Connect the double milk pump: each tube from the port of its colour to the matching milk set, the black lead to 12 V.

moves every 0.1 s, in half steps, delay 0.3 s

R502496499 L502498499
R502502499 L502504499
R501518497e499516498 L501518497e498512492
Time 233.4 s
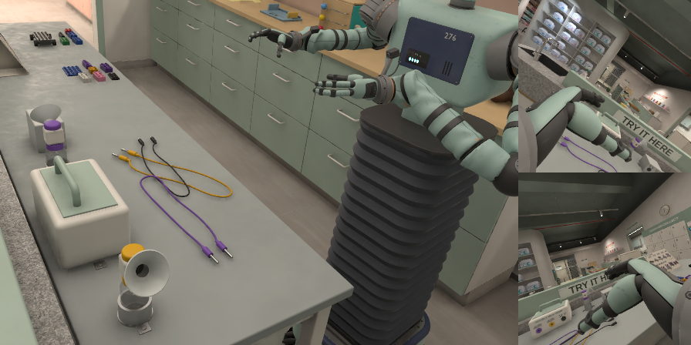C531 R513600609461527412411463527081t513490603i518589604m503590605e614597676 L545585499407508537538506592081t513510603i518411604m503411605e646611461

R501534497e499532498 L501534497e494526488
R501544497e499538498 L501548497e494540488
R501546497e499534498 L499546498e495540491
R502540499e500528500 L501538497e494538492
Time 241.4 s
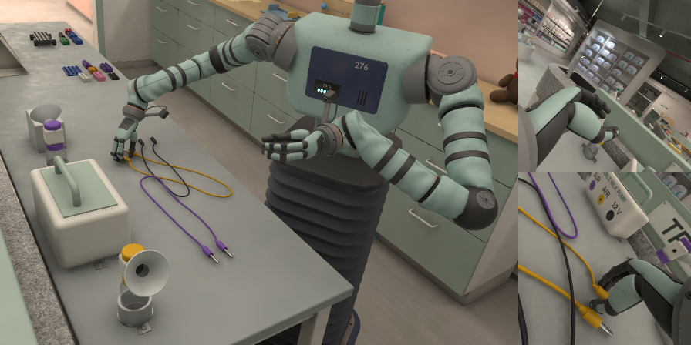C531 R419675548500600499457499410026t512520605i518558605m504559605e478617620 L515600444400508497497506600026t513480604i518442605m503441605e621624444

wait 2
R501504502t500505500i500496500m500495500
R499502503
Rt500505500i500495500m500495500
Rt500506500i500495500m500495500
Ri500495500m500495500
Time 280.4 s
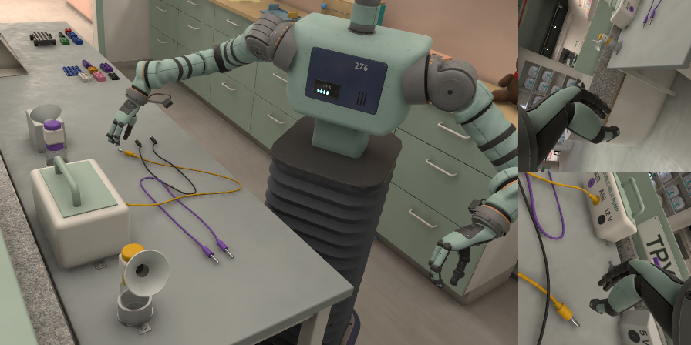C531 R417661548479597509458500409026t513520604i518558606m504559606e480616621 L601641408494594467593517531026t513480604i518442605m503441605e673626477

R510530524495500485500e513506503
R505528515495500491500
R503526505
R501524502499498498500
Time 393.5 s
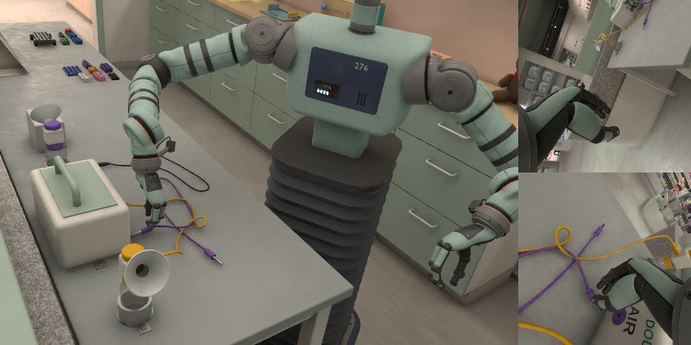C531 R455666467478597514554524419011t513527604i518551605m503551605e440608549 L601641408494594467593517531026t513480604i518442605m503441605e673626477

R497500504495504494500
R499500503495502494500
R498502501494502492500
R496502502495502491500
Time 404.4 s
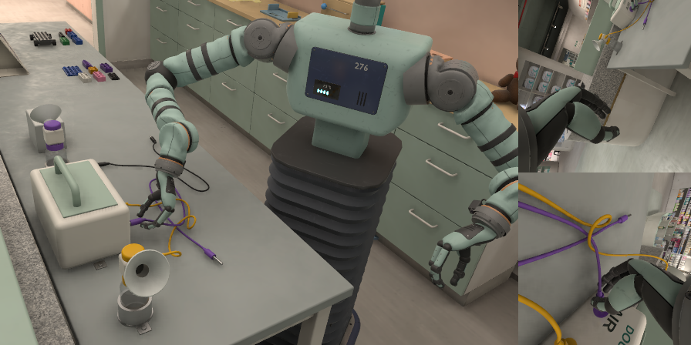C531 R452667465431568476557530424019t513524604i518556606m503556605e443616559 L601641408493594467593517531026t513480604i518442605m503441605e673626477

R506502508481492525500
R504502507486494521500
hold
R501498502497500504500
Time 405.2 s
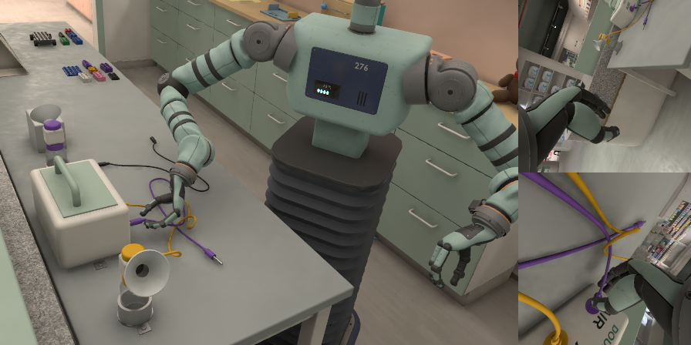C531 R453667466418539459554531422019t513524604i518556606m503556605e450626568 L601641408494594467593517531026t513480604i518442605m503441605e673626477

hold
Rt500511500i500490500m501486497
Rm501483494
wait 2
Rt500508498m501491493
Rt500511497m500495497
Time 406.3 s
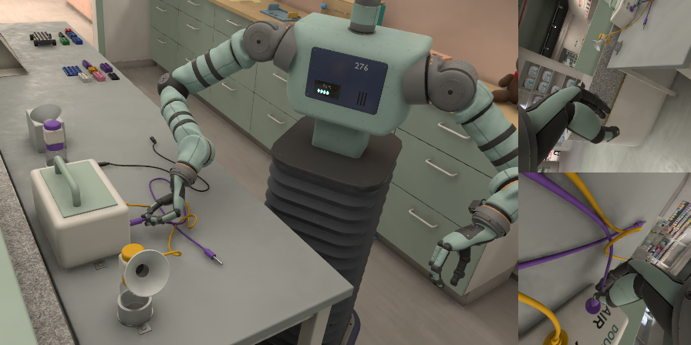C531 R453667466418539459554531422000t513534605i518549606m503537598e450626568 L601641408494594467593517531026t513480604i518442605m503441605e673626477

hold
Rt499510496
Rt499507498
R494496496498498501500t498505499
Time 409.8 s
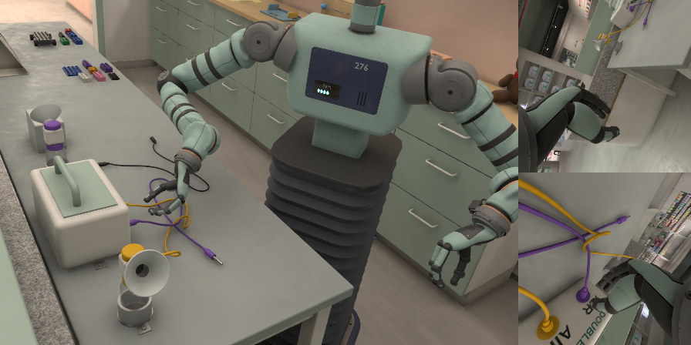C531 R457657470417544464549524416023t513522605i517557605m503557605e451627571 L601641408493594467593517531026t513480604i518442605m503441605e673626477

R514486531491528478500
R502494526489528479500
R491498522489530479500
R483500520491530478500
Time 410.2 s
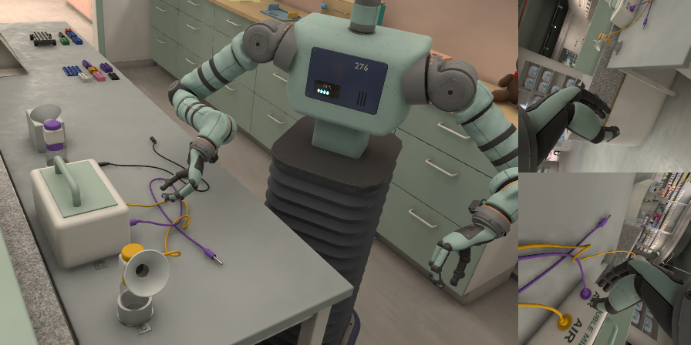C531 R462654477420554476535511407022t513522605i517557605m504557605e457633574 L601641408493594467593517531026t513480604i518442605m503441605e673626477

R480502517490528476500
R479502515488528477500
R478502518489528479500
R478504518489528479500
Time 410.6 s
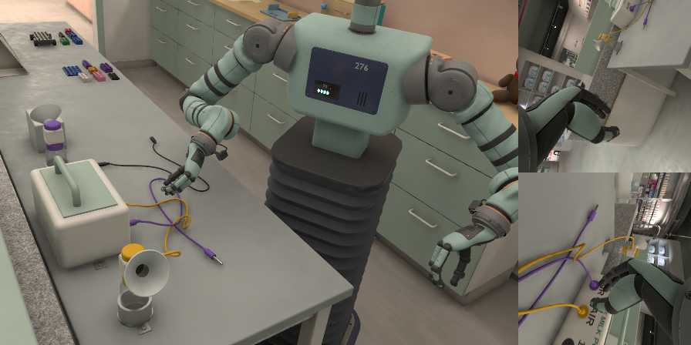C531 R461654483426567489515500401022t513522605i517557605m504557605e465639577 L601641408493594467593517531026t513480604i518442605m503441605e673626477

R478504518491528478500
R478504518491528478500
R477504516489528479500
R477504516489528479500e521510501
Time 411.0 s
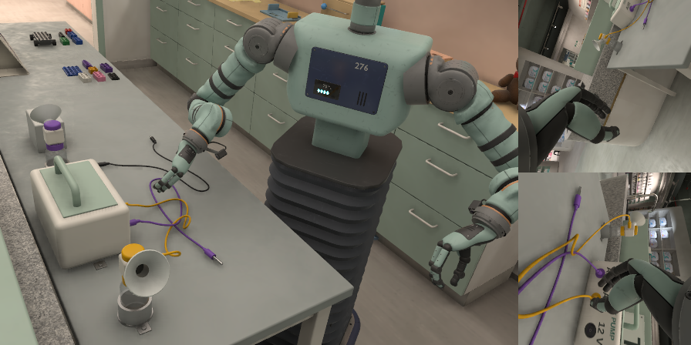C531 R456656487439580498490490401022t513522605i517557605m504557605e472644580 L601641408493594467593517531026t513480604i518442605m503441605e673626477

R478502518491528478500
R478504518491528478500
R478504518489528479500
R478504518489528479500
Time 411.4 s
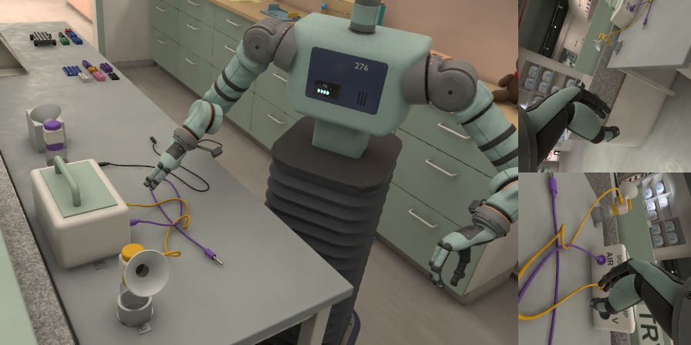C531 R451658490454589503467486407022t513522605i517557605m504557605e477647580 L601641408493594467593517531026t513480604i518442605m503441605e673626477

R476504519491528478500
R476504519491528478500
R476504519489528479500
R478504518489528479500
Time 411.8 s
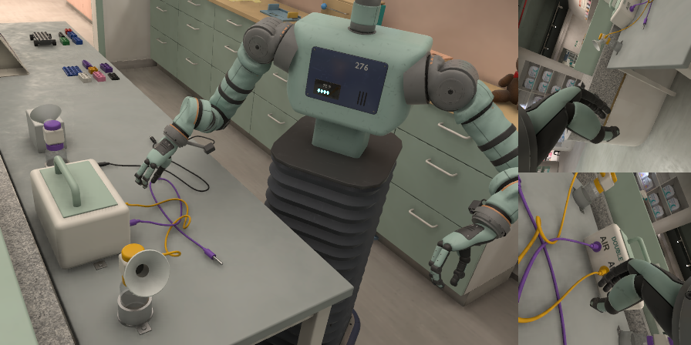C531 R448659494469595504448487416022t513522605i517557605m504557605e481649579 L601641408493594467593517531026t513480604i518442605m503441605e673626477

R479506520491528478500
R480504519492526479500
R481504516491524482500
R484502513493518486500e502502495
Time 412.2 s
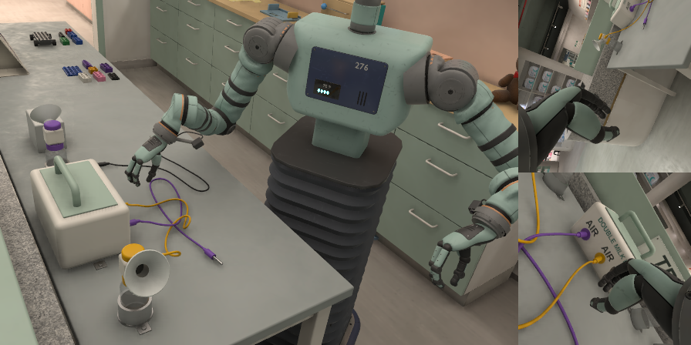C531 R443661497487599501429491430022t513522605i517557605m504557605e485651577 L601641408493594467593517531026t513480604i518442605m503441605e673626477

R489500510495512491500
R495500507498506496500
hold
R501496502500500500500
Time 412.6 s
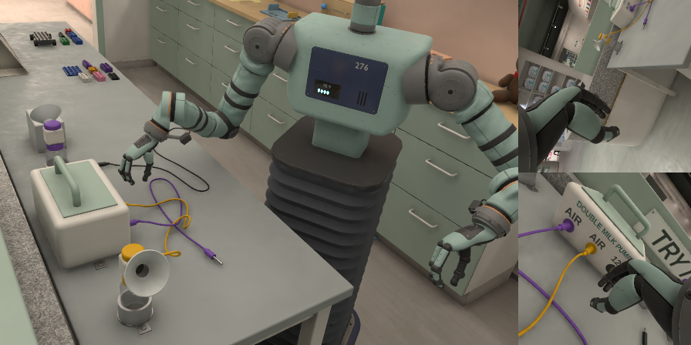C531 R439663501502600495417499444022t513522605i517557605m504557605e488653574 L601641408493594467593517531026t513480604i518442605m503441605e673626477

hold
hold
hold
hold
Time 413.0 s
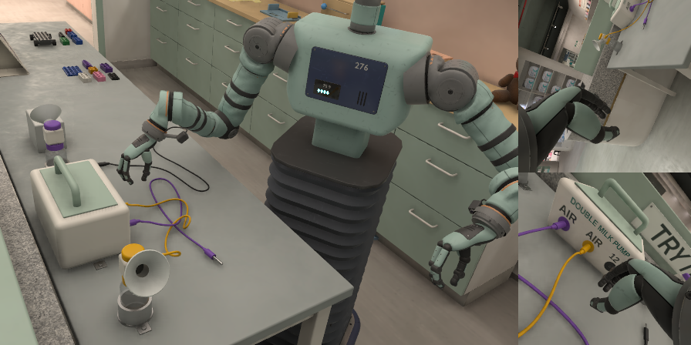C531 R439663501503600495416500446022t513522605i517557605m504557605e488653574 L601641408493594467593517531026t513480604i518442605m503441605e673626477

R516508501503504501500t500501500i500499500m500499500
R534518501505506502500
R547524499506508504500
R549528500506510504500
R536530500504508503500
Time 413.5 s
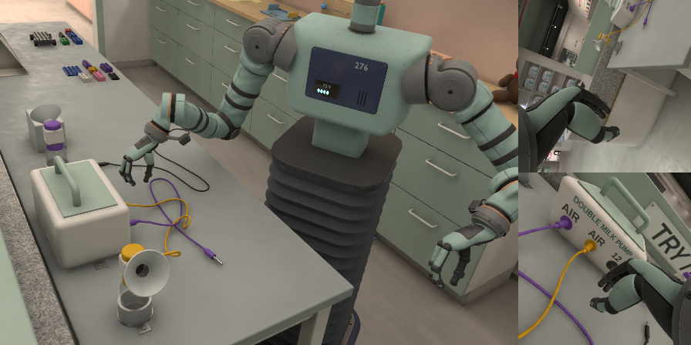C531 R442665501502600497415500448021t513523605i517556605m504556605e491654574 L601641408494594467593517531026t513480604i518442605m503441605e673626477

R520530499503504501500
R507530501
R501524502
R499514503
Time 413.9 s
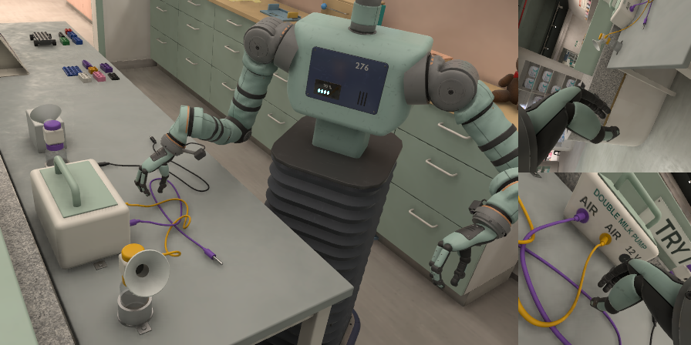C531 R450671500500600500412500453020t513523605i517556605m504556605e497655575 L601641408493594467593517531026t513480604i518442605m503441605e673626477

hold
R499502503
hold
Rt500499500
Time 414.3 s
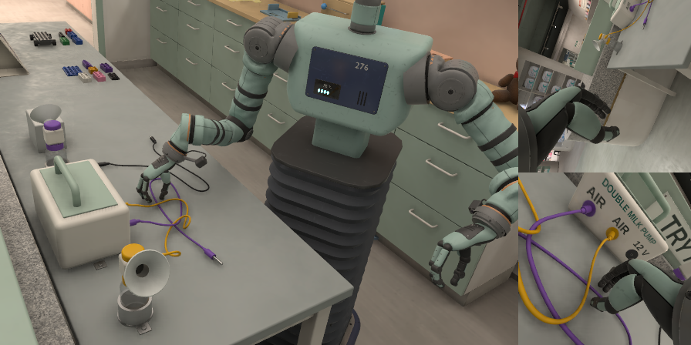C531 R450675500500600500412500453020t513523605i517556605m504556605e498655576 L601641408493594467593518531026t513480604i518442605m503441605e673626477

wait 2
Rt500505500i500496500m500495500
hold
Ri500495500m500495500
Rt500506500i500495500m500495500
Rt500507499i500495500m500495500
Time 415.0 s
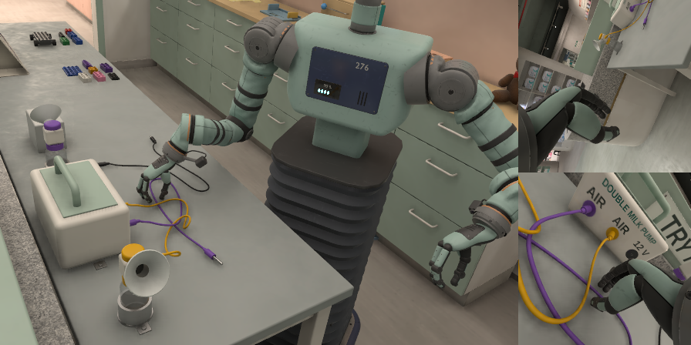C531 R450675500500600500412500453018t513524605i517555605m504554605e498655576 L601641408493594467593518531026t513480604i518442605m503441605e673626477

Rt500507499i500495500m500495500
Rt500508499i500495500m500495500
Ri500495500m500495500
Rt500507500i500494500m500495500
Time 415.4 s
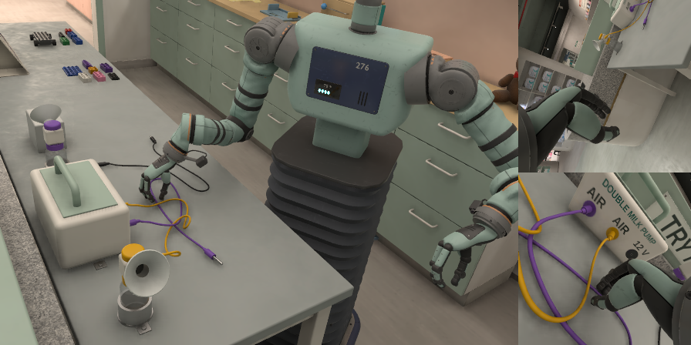C531 R451675501500600500412501453009t513527605i517548605m504548605e498655576 L601641408493594467593518531026t513480604i518442605m503441605e673626477

Rt500507500i500494499m500494500
Rt500507499i500494498
Rt500510498
Rt501512496i499493497m500496497
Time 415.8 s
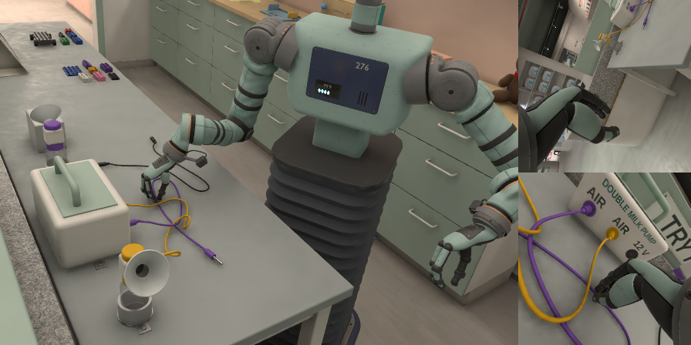C531 R451675501500600500412500453000t513531605i518544606m504543606e498655576 L601641408493594467593518531026t513480604i518442605m503441605e673626477

Rt502519493i499490496m501494496
Rt503525489i498486494m501492495
hold
Rt502525490
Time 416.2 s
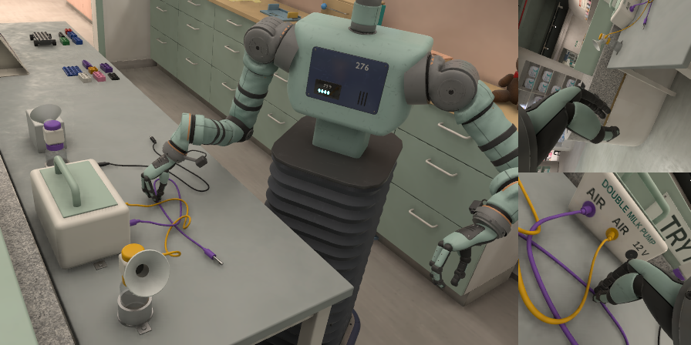C531 R451675500500600500412500453000t512532606i518541605m503541606e498655576 L601641408493594467593518531026t513480604i518442605m503441605e673626477

hold
R495500507
R488496515
R482490522
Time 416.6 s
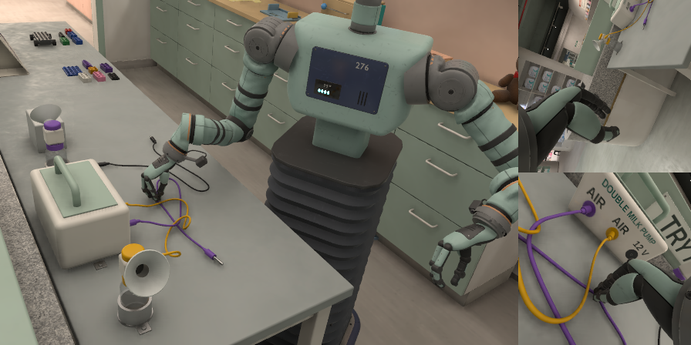C531 R451675501500600500412500453000t513533606i518539605m504541606e498655576 L601641408493594467593518531026t513480604i518442605m503441605e673626477

R482488527m500491495e489492522
R481488530
R479488533
R474492542
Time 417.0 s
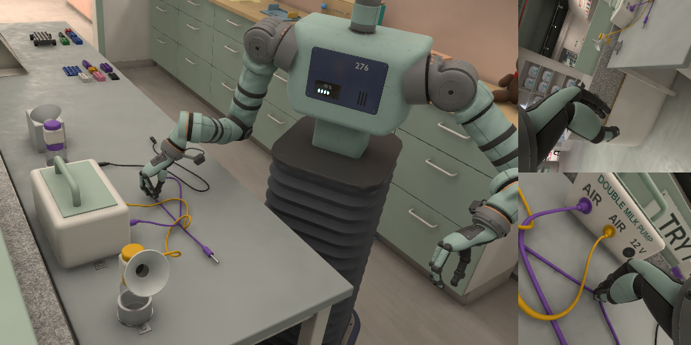C531 R449674503500600500412500453000t512534606i518538604m504541606e498655578 L601641408493594467593517531026t513480604i518442605m503441605e673626477

R467496550
R465498554
R464498557
R462496558
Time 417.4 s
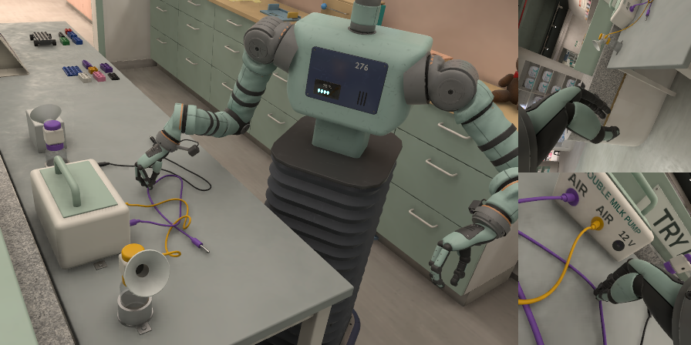C531 R443673512500600500412500453000t510536605i518537604m501541606e495651587 L601641408493594467593517531026t513480604i518442605m503441605e673626477

R464496557
R463496555
R463498555
R465498554
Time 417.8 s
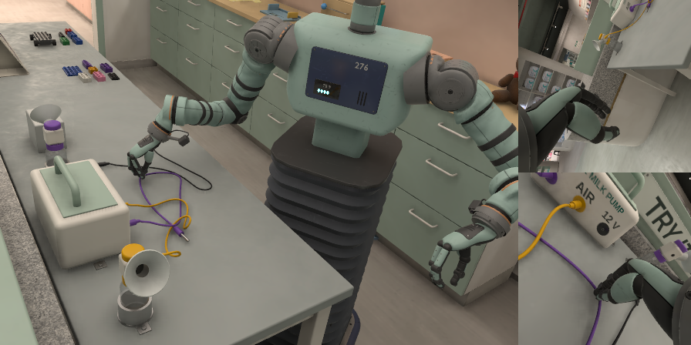C531 R435672524500600500412500453000t510537605i518537604m501541606e493646597 L601641408493594467593517531026t513480604i518442605m503441605e673626477

R465496554
R464496557
R464498557
R465498554
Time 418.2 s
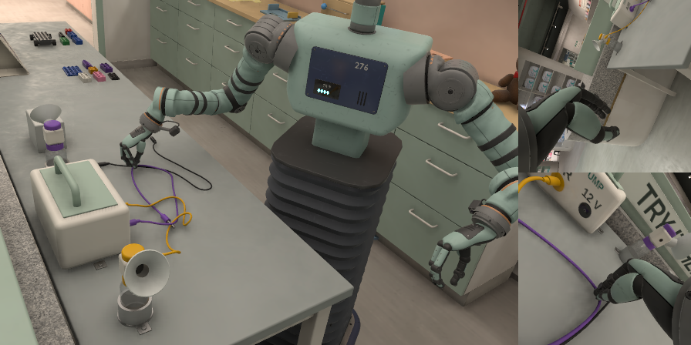C531 R428672534500600500412500453000t510537605i518537604m501541606e492642603 L601641408493594467593517531026t513480604i518442605m503441605e673626477

R465500551
R471502544
R476506537
R479508533
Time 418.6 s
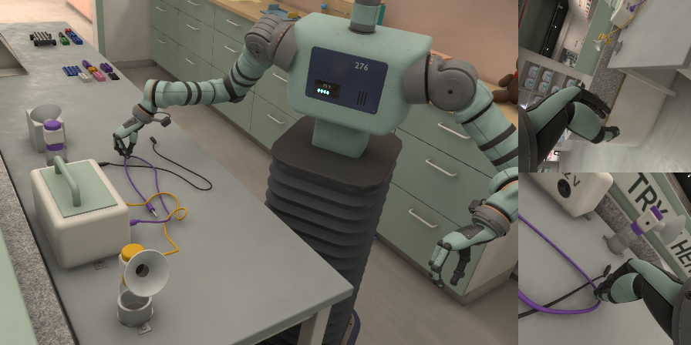C531 R419672548500600500412500453000t510537604i518537604m501541606e491635611 L601641408493594467593517531026t513480604i518442605m503441605e673626477

R481510530
R488506520
R494500510
hold
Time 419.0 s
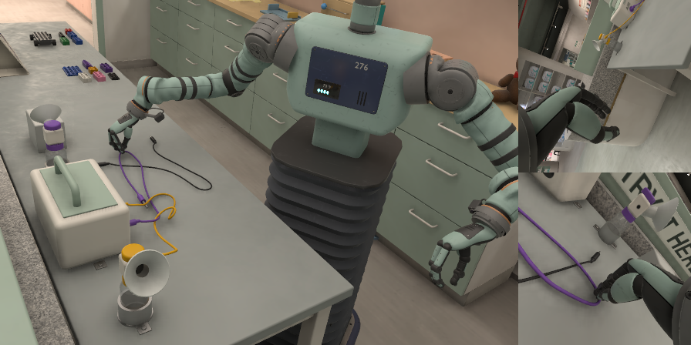C531 R414674555500600500412500453000t510537604i518537604m502541606e490633614 L601641408493594467593517531026t513480604i518442605m503441605e673626477

hold
hold
hold
hold
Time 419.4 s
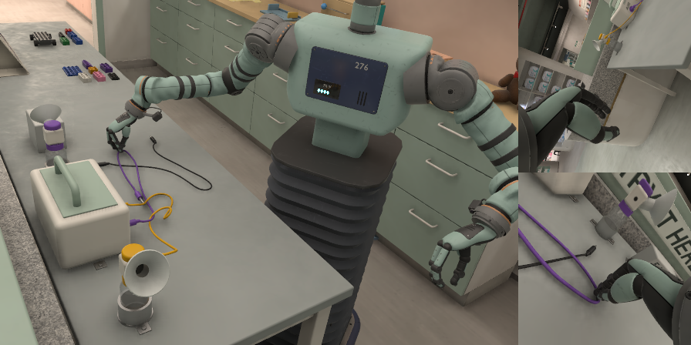C531 R412675558500600500412500453000t510537604i518537604m502541606e490632614 L601641408493594467593517531026t513480604i518442605m503441605e673626477

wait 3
R500500500
hold
hold
R511494508500504500500
R524488517500510500500
R531484522500512500500
R534486523500510500500
R536494522500510500500
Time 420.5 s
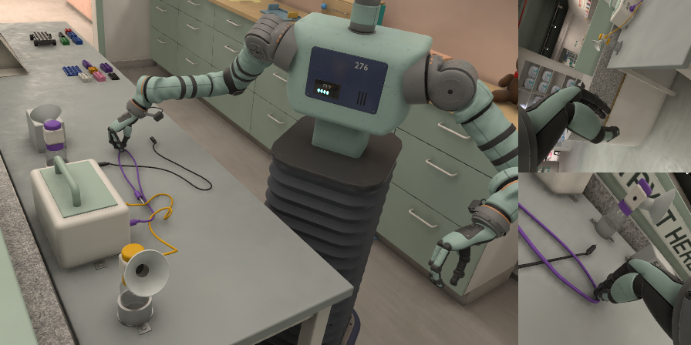C531 R414674559500600500411500455000t510538604i518537604m502541606e491632615 L601641408494594467593517531026t513480604i518442605m503441605e673626477

R535500516499508498500
R534506514499508498500
R532508515500508500500
R531508513500506500500
